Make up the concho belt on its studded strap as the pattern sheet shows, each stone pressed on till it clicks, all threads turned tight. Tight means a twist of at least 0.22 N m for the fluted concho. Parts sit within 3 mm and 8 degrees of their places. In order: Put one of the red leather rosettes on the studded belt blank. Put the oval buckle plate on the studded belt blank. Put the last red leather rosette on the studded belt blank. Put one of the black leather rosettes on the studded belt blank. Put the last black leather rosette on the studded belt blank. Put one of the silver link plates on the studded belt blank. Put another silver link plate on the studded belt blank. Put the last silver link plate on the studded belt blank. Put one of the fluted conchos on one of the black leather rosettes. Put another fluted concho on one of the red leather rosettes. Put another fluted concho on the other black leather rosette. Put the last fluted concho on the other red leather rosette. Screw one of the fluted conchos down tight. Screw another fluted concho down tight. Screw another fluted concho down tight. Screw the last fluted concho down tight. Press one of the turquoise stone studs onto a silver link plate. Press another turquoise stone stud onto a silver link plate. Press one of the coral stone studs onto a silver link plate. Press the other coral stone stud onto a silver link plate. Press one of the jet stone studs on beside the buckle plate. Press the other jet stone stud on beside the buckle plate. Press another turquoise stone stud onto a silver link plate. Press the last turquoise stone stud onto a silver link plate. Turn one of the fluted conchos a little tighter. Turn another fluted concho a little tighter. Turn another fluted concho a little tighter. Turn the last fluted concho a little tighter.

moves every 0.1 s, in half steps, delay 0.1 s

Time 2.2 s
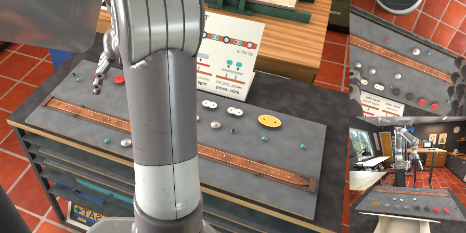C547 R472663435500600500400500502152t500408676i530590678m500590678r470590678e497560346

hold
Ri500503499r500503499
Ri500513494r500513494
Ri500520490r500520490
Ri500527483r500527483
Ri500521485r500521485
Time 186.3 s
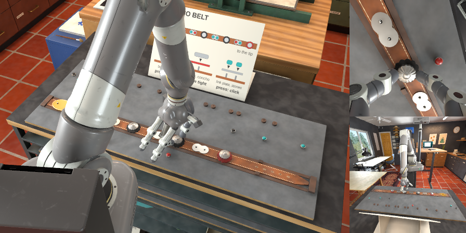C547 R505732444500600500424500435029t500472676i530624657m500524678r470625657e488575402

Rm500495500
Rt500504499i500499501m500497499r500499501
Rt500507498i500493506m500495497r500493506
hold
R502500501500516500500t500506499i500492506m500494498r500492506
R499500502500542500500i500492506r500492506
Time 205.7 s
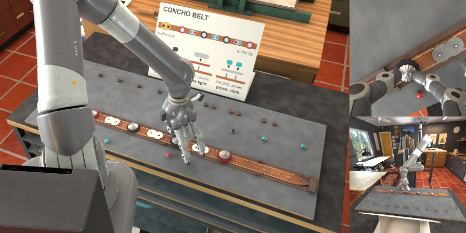C547 R505732444500600500547500412018t500478675i530600674m500519677r470599673e437593432

R497502501500610500500e450554524
R497502501499608502500
R497504501499608502500
R500504500500610500500t500503500m500495499
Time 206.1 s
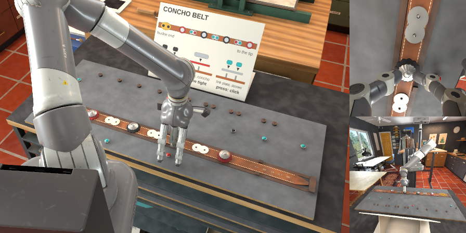C547 R504732444500600500466500406017t500478675i530600674m500519677r470599673e426603437

R500504500498598499500
R500504500498580499500
R500504500500552500500
R500506500500524500500
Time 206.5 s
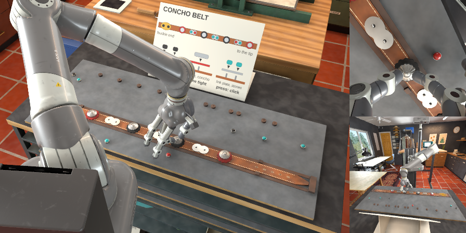C547 R504732445500600500412500453015t500479675i530600674m500518677r470599673e419613440

hold
Rt500503500m500495499
hold
R500504500t500501500i500502499m500497499r500503499
Rt500497500i500512493m500502500r500510495
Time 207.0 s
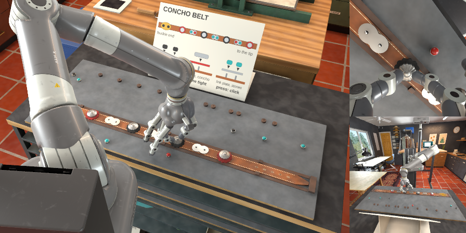C547 R504731445500600500407500462014t500480675i530600674m500517677r470599673e418615440

R500502500t500492501i500520488m500508501r500520487
R498500499t500490501i500519487m500510501
R500494500t500490501i500514489r500513490
R500488500i500507494r500507494
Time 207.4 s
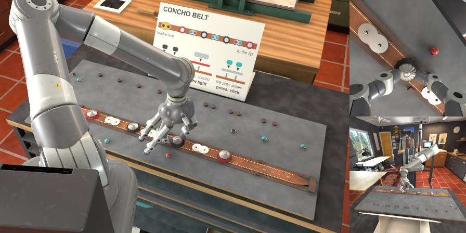C547 R504731445500600500407500462028t500473676i530620661m500525678r470618662e418614440

R500482500t500498500r500505497
R501476498
R501476498499490502500r500501499
R504480498499474502500
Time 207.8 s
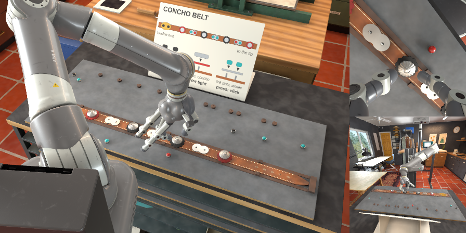C547 R504727444500600500408500461035t500469676i530624657m500528678r470624657e417612438

R509484497500454500500
R513486494500432500500
R516488494500416500500r500501500
R520494492500408500500
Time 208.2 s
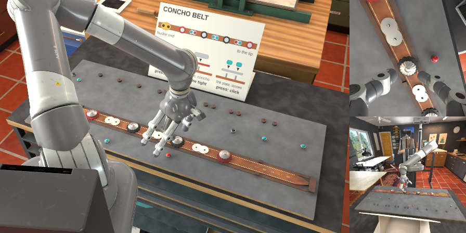C547 R506723444500600500432500427035t500469676i530624657m500528678r470624657e422604436

R523498491500404500500
R523500491500404500500
R523500491500404500500
R523498491500404500500
